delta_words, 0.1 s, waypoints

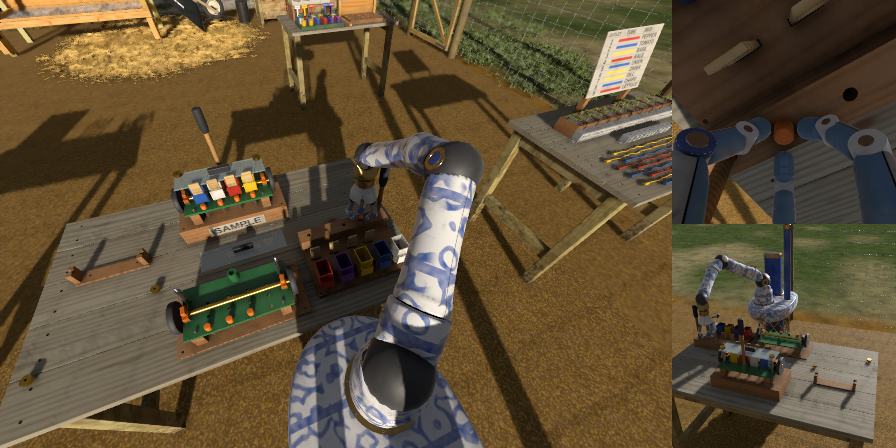R 90 699 624, 0 100 0, -77 0 63, 27, tips 0 -21 146, 19 11 147, -19 11 146. Base. Camera 784, 0 77 64, 100 0 0

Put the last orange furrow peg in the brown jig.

R down 10 tipaway 0 close 10t500506500i495496500m505497500 B500500500
